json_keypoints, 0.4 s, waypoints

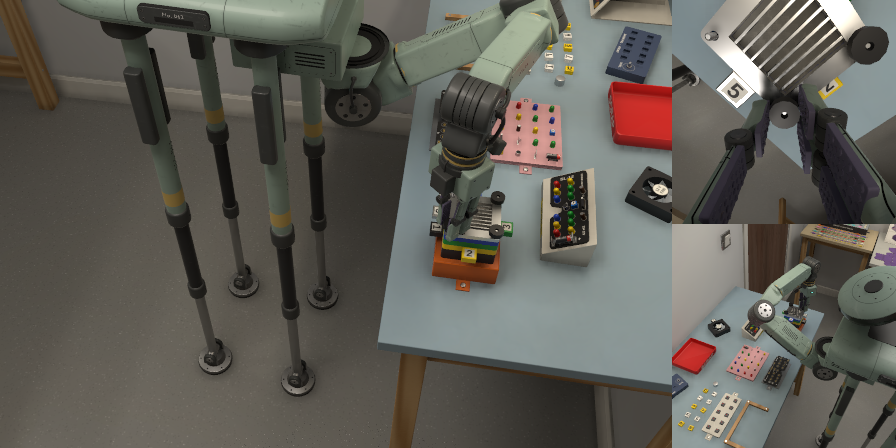R 453 -306 134, 0 0 -100, 78 -63 0, 22. Base. Camera 443 -1081 1025, -15 63 -77, 97 22 0
{"arm": {"points": [453.1, -306.0, 253.9, 436.6, -292.6, 133.9, 469.1, -319.1, 133.8]}, "base": [0.0, 0.0, 0.000]}

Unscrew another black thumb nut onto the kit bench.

{"arm": {"points": [453.3, -305.8, 253.8, 436.4, -285.6, 133.8, 469.7, -325.7, 133.7]}, "base": [-0.1, -0.2, 0.000]}
